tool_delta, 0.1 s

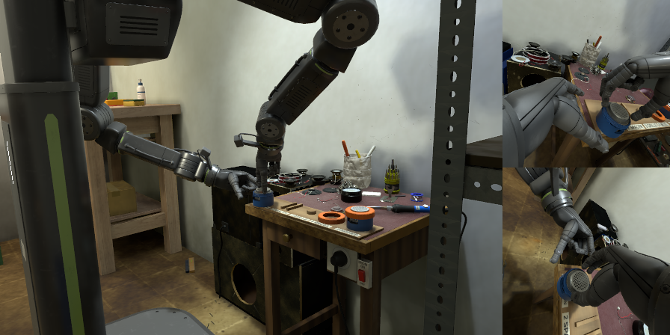R 22 245 993, -2 100 0, -7 0 100, 43, tips 13 11 104, 20 67 105, 5 67 105, -9 34 51, -18 34 45. L -2 272 1037, 60 44 -67, -74 0 -67, 61, tips 12 11 103, 13 -89 104, 5 -36 62, -9 -34 55, -18 -33 50. Base. Camera 858, -1 19 98, 100 4 0

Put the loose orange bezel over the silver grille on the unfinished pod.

R500500500500500500501t500500500i500501500m500500500r500499502l501498502 L500500500500500500499t500499500i500500500m500500500r500500500l500500499 B500500500
